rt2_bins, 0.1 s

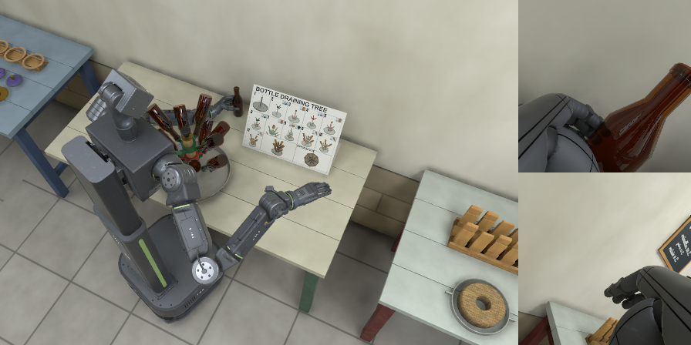R 389 -539 339, 52 -17 -84, 80 -26 55, 81, tips 12 -10 103, 17 88 105, 4 89 105, -10 90 103, -24 88 86. L 654 132 66, 61 -79 -7, -79 -61 0, 43, tips 14 -12 104, 18 -68 105, 4 -68 105, -11 -69 102, -23 -66 92. Base. Camera -311 -970 1727, 38 38 -84, 69 -72 -1

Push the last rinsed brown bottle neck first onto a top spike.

0 128 128 128 128 128 128 0 128 128 128 128 128 128 128 128 128 128 128 128 128 128 128 128 128 134 128 128 128 164 128 128 128 128 128 128 128 128 128 128 128 128 128 128 128 128 128 128
